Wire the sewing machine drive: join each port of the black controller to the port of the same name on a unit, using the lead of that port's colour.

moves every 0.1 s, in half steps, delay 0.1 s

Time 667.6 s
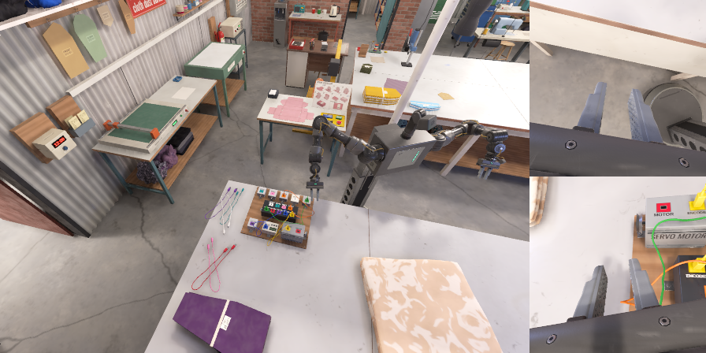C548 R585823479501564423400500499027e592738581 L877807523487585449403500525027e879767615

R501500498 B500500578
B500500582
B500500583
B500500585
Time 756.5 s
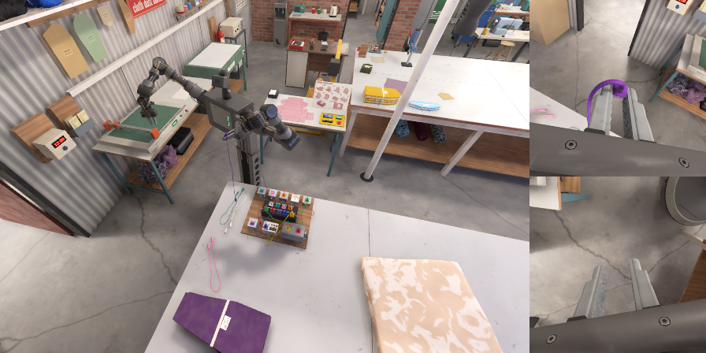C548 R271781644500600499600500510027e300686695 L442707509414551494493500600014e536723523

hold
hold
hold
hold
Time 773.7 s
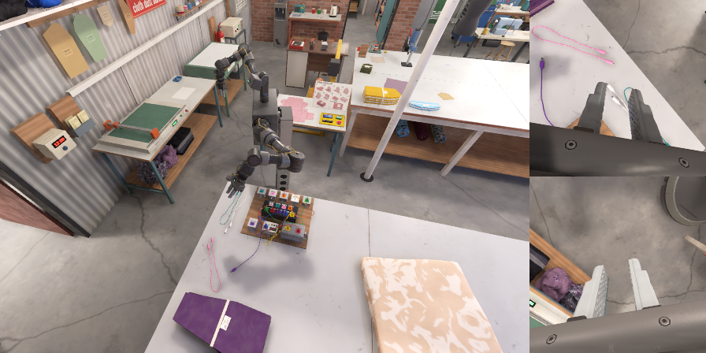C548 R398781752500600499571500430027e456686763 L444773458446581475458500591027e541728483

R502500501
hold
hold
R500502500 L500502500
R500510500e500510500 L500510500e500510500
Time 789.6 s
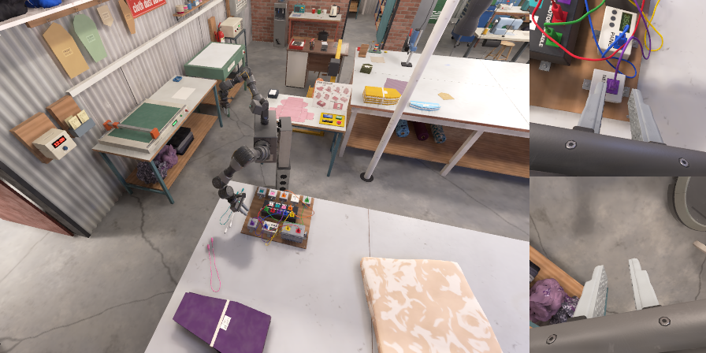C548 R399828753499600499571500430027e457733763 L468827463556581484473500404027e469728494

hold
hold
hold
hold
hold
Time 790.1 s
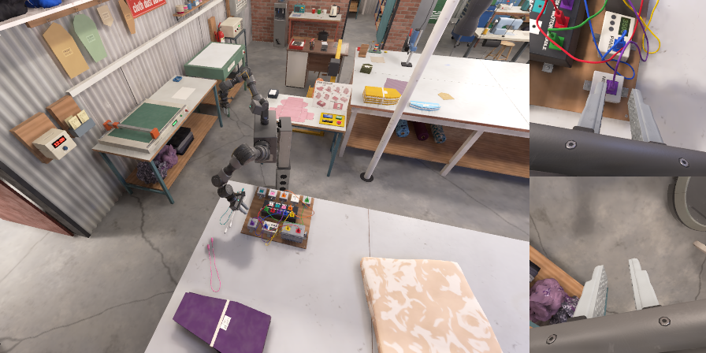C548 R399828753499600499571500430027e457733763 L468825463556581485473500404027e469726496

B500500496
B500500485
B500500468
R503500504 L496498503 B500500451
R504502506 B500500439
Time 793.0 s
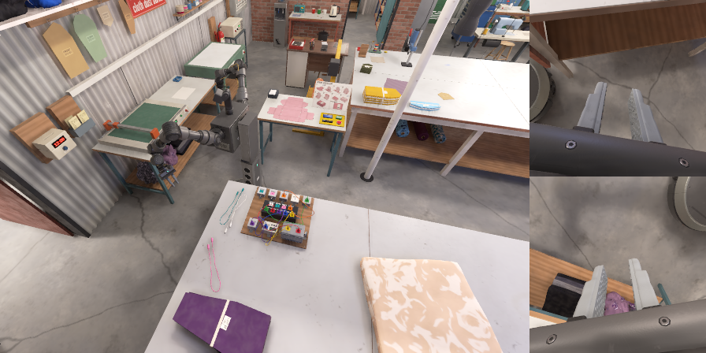C548 R379828816499600500539500408027e437733803 L332825521546582465439501421027e347726551

B541500499
B533500500
B522500500
B513500500
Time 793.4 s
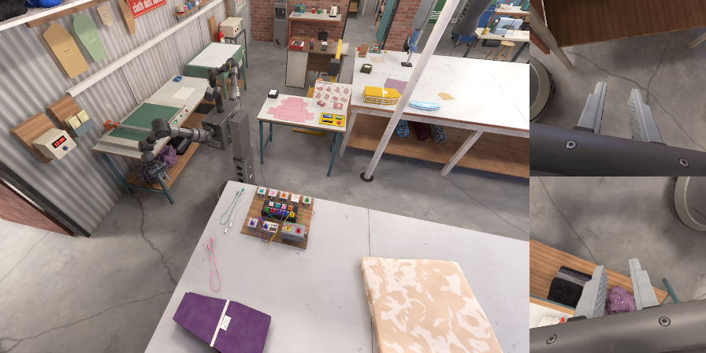C548 R362829823500600499539500408027e420733810 L315825528546581465439501421027e329726558

B505500501
B500500507
B499500518
B500500530
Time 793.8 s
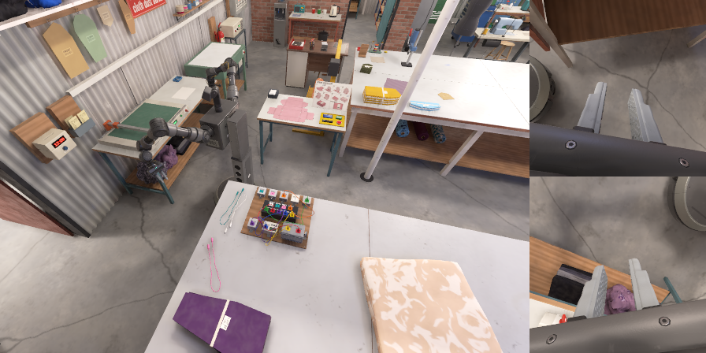C548 R358828824499600499539500408027e416733811 L313825529546581465439501421027e327726559

R496500498 L499502497 B500500540
R495500497 L499502497 B500500548
B500500557
R501498498 L504500497 B500500564
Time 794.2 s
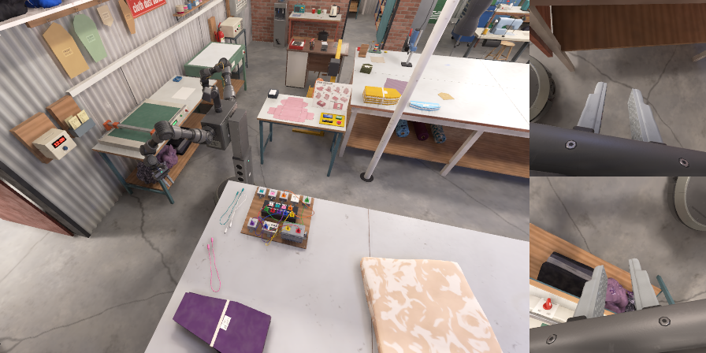C548 R341828816499600499549500413027e400733810 L329825518550581471448501414027e340726550

B500500571
L503500499 B500500575
R498500499 B500500579
B500500580
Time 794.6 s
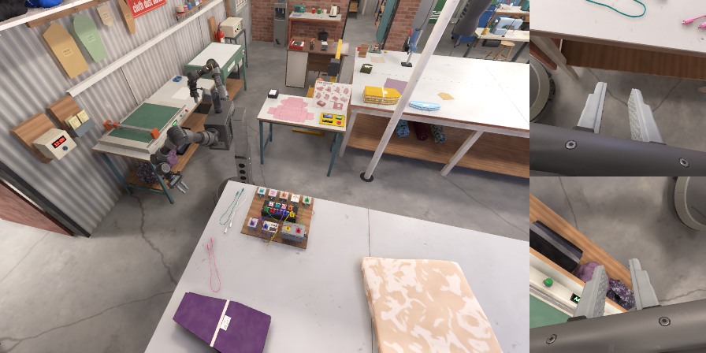C548 R312828798499600499566500425027e371733804 L362825504555582481467501406027e365726537

B500500581
L503500499 B500500581
B500500579
B500500574
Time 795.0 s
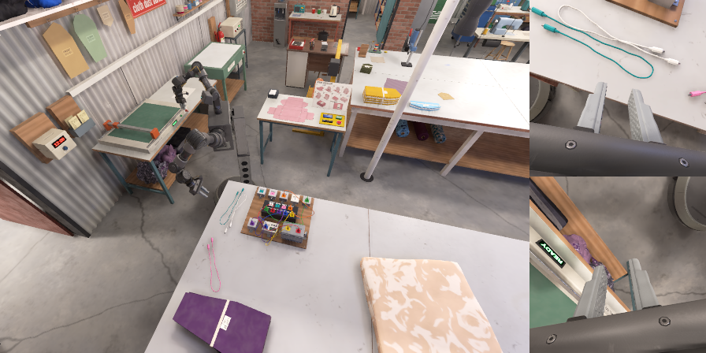C548 R284828770500600499582500443027e339733790 L402825496558582495490501400027e398726529

B500500568
L499498502 B500500563
L497498501 B500500554
B500500545
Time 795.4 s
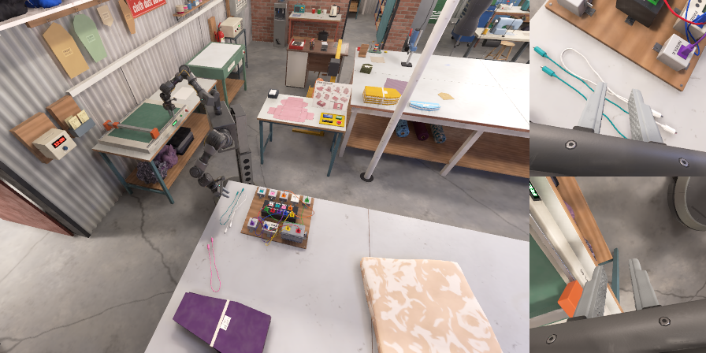C548 R265828741500600499592500461027e315733772 L438825498557582507511501401027e427726529

R501500503 B500500536
B500500526
L497500501 B500500516
R500500504
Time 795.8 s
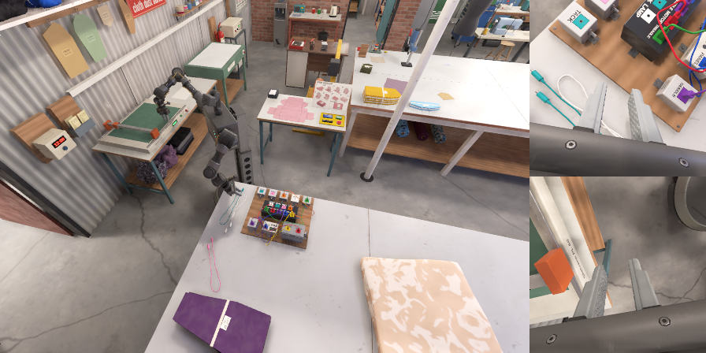C548 R258828724500600499596500472027e304733760 L456825501556582513522501403027e442726531

hold
L497498501
hold
hold
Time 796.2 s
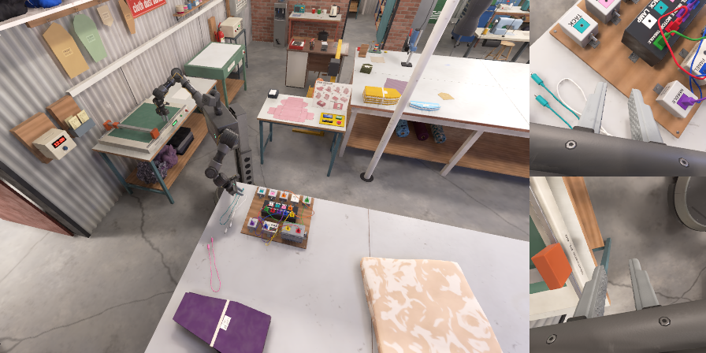C548 R257828723500600499596500473027e303733759 L458825502556582514523501403027e443726531

hold
L492506489494494508500
L482514478486486520500
L474524461475478535500
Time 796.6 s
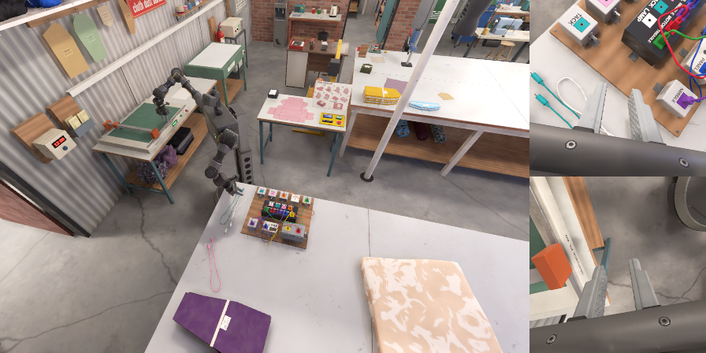C548 R257828723500600499596500473027e303733759 L457825501555583514524500403027e444726531

L471532449466470544500
L465538439459464549500
L460540435453462553500
L458538436450460554500
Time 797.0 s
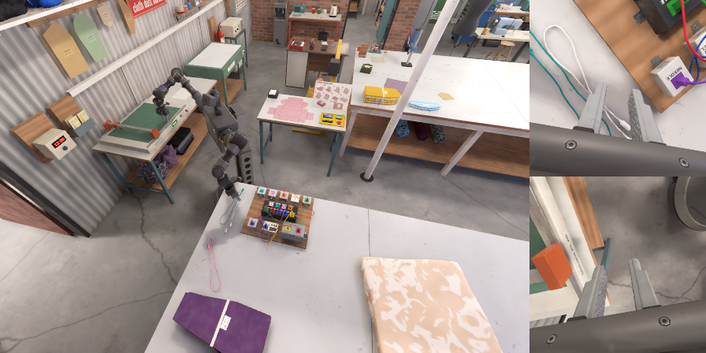C548 R257828723500600499596500473027e303733759 L451831492529596503544489411027e462731533

L457534437449460551500
L457528437449458551500
L457524437447458550500
L455526437447456550500
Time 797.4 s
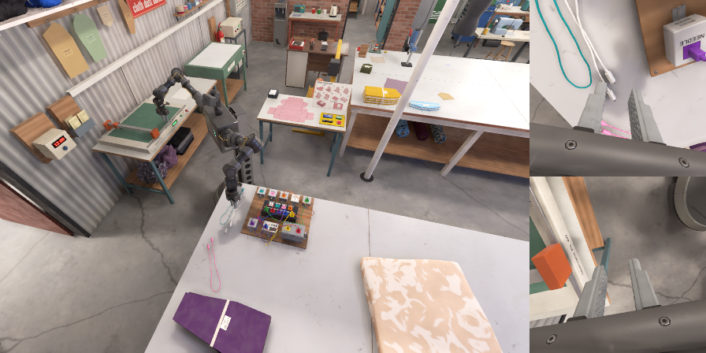C548 R257828723500600499596500473027e303733759 L443838479497596473571483432027e483742537

L455534437446456548500
L453550436447456546500
L456564439449458542500
L469584454459466531500
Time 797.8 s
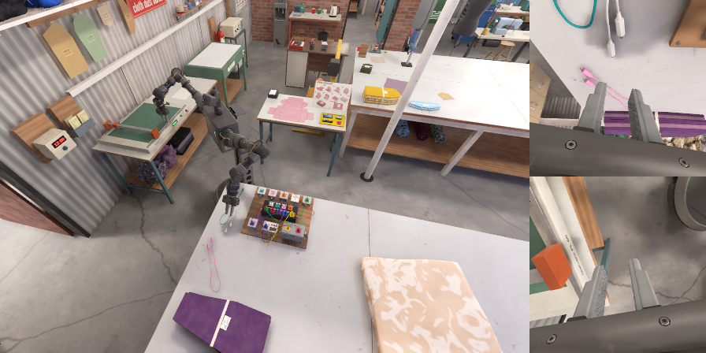C548 R257828723500600499596500473027e303733759 L434844466482577439592491462027e492757536

L482594472474476518500
L494582488485488508500
L499560497
L504532502
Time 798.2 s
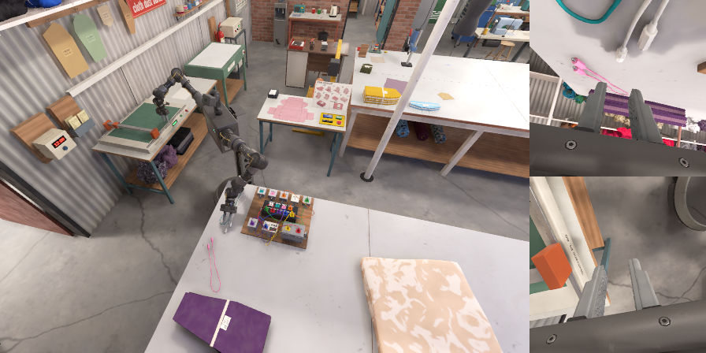C548 R257828722500600499596500473027e303733759 L429861459483560422598500479027e487773527

L501512503
hold
hold
hold
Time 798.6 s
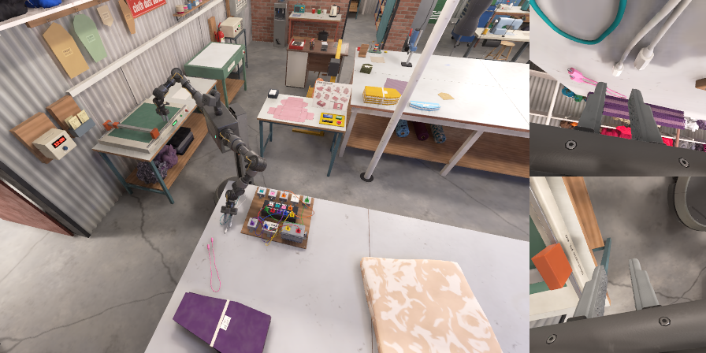C548 R257828723500600499596500473027e303733759 L429865460483559421598500480027e485775525

L494506488
L491514476
L487524467
L487530467
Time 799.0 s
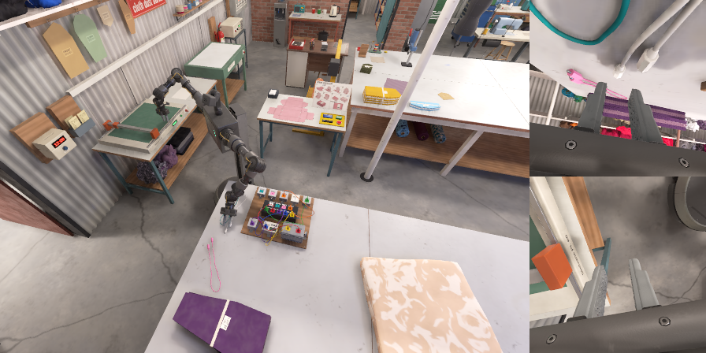C548 R257828723500600499596500473027e303733759 L428867457483559421598500480027e484777524

L491532478
L496528489500498500473
L498518499
L500504500500500500500
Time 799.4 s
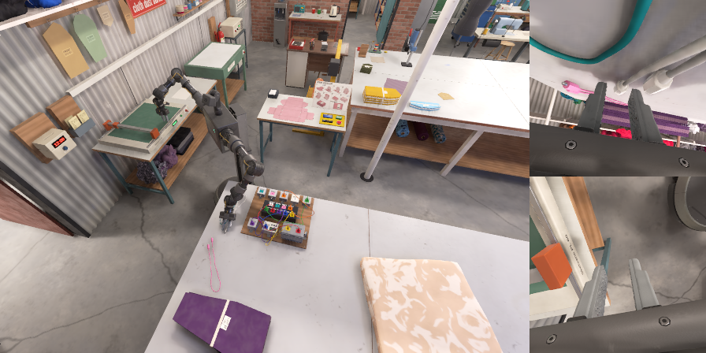C548 R257828723500600499596500473027e303733759 L426873453484559421598500480024e481782522

hold
hold
hold
hold
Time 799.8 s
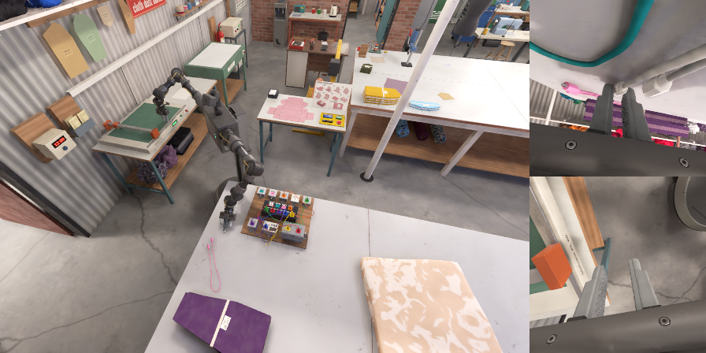C548 R257828723500600499596500473027e303733759 L427873453484559421598500480012e481782521

hold
Le489492495
hold
Le486486493
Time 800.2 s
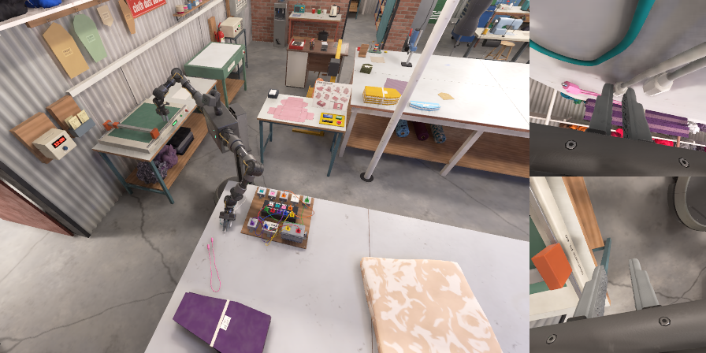C548 R257828723500600499596500473027e303733759 L426873453484559421598500480012e480782521

Le486486493
Le482484491
Le482486491
Le482486491
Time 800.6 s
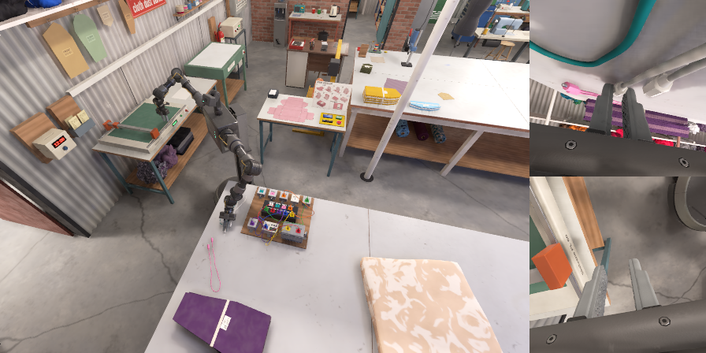C548 R257828723500600499596500473027e304733759 L426873453484559421598500480012e477779520

Le484486492
Le484486492
Le476484491
Le477486492
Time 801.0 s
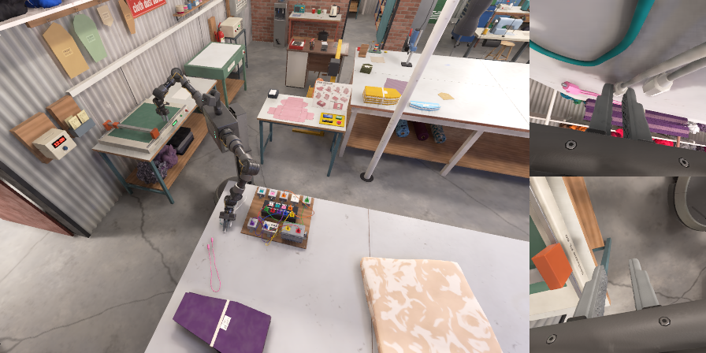C548 R257828723500600499596500473027e303733759 L426873453484559421598500480012e474776518

Le476486491
Le469480490
Le466482488
Le461480488
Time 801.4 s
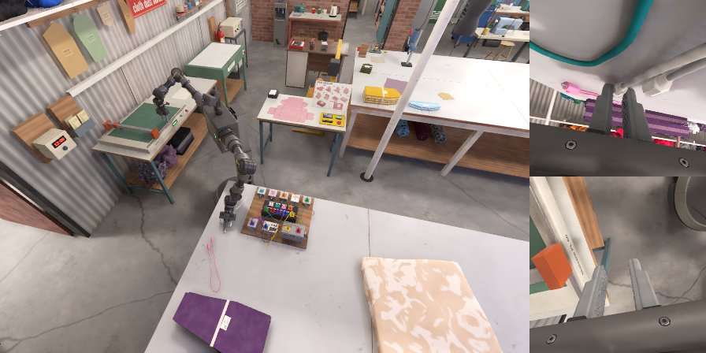C548 R257828723500600499596500473027e303733759 L426873453484559421598500480013e469773516

Le459482487
Le449478487
Le442478486
Le440482487
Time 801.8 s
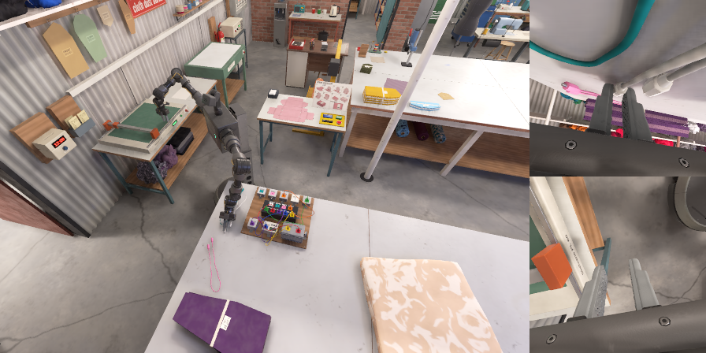C548 R257828723500600499596500473027e303733759 L426873453484559421598500480012e461769514

Le437484488
L500500500e433488488
L500498500e427486490
L500480500e439474498
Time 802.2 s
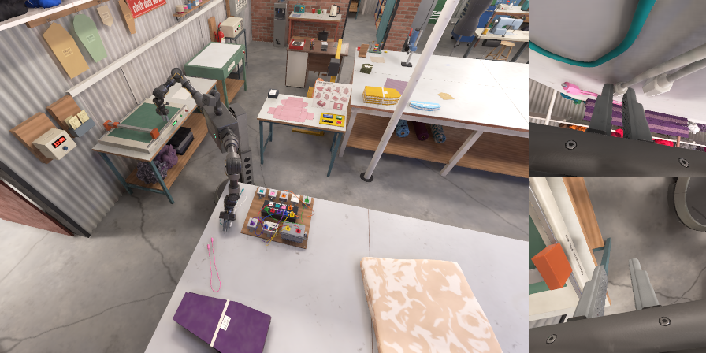C548 R257828723500600499596500473027e303733759 L426873453484559421598500480012e448766511

L500454500500498500500e458452509
L504420502504490500500e459414525
L508396506512478499500e449384542
L517392510523458498500
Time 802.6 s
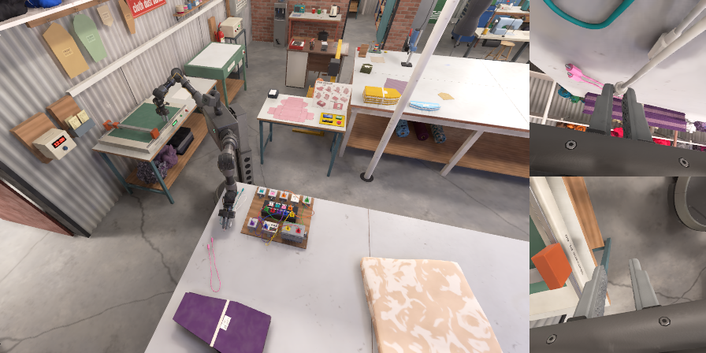C548 R257828722500600499596500473027e303733759 L427862453486561422599501483012e438757512

L528402516532438498500
L538418518537424502500
L543428521539420505500
L552438525539418512500
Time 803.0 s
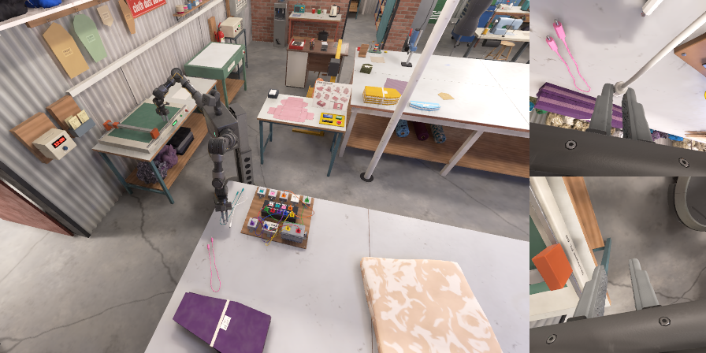C548 R257828723500600499596500473027e303733759 L432844456515576436597501524012e425735523

L562446534536420517500
L575454542534420523500
L585462549532420526500
L596470554526422530500e589488513
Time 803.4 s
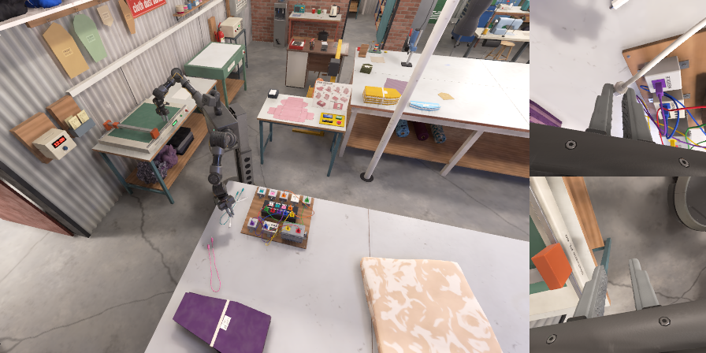C548 R257828723500600499596500473027e303733759 L444834463530590469571501570013e428727529

L601476559522422533500
L602482560516422536500
L602484560512422539500
L607488560508422539500
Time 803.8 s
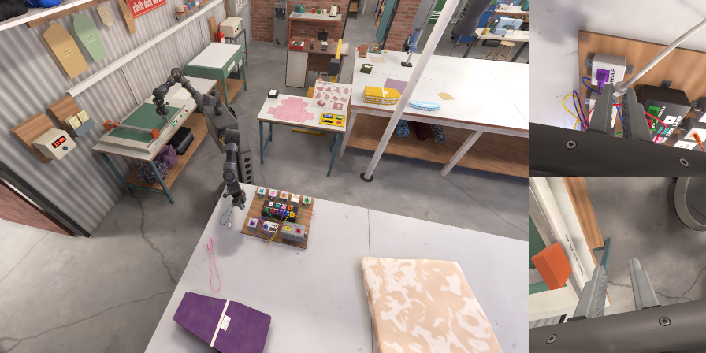C548 R257828723500600499596500473027e303733759 L464829474517598495525501597012e448725533

L605492559503424539500
L601496559497424539500
L595500556491424538500e636524596
L588504553486424535500
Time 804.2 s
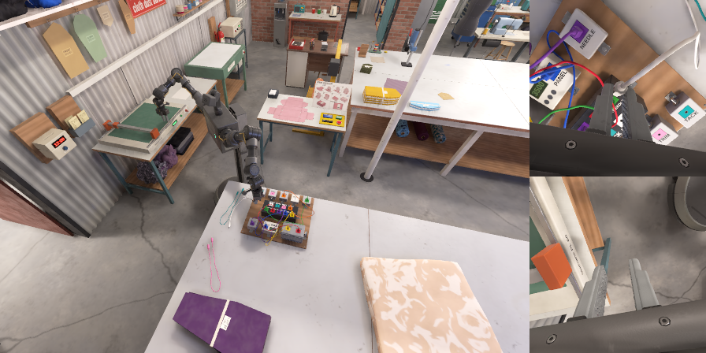C548 R257828723500600499596500473027e303733759 L484828485491600497473500596012e477728545

L580506547482426533500
L557506534484442525500
L534506521488460516500
L519504511491474509500
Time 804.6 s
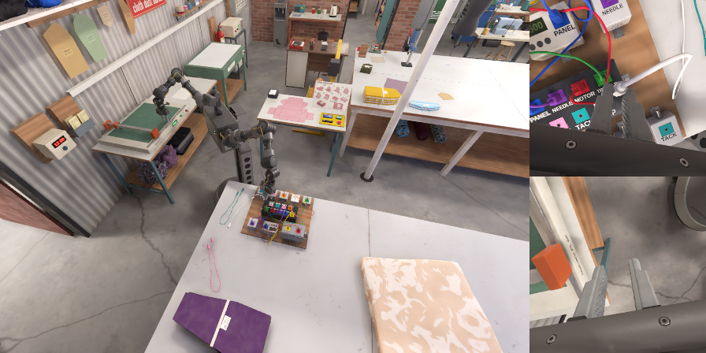C548 R258828723500600499596500473027e303733759 L498829494475595478434500575012e500735567

L514504507492478507500
L516504508492478507500
L518506509490476506500e494482517
L523508511488470507500e457442493
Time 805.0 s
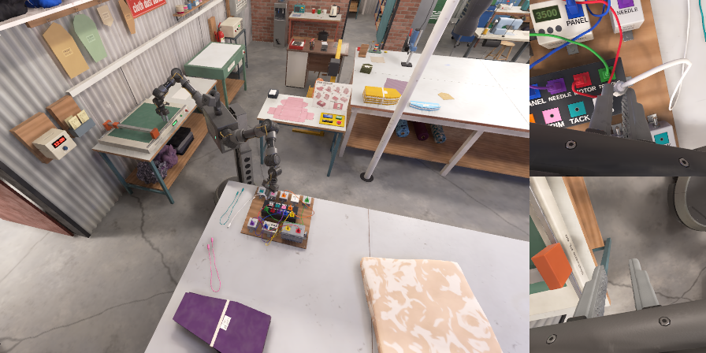C548 R257828723500600499596500473027e303733759 L501830495475592469422500563012e507739575

L531514519481456511500e445436481
L534526523475446515500e465464486
L530552521474452512500e496506480
L526578515481464507500e525540481
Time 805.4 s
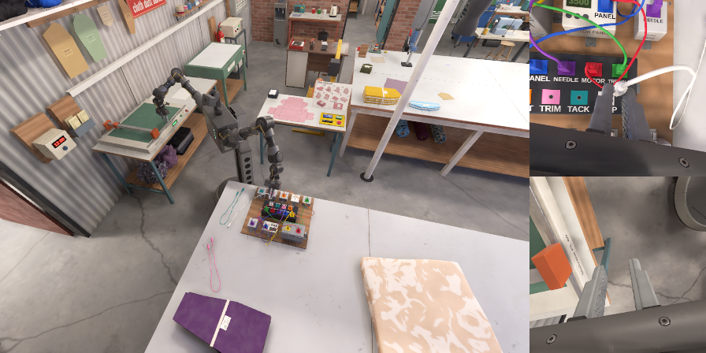C548 R257829723500600499596500473027e303733759 L507834499480585451407500537012e499729573

L516582508489480504500e535552483
L508564502
L502534501500498500500
hold
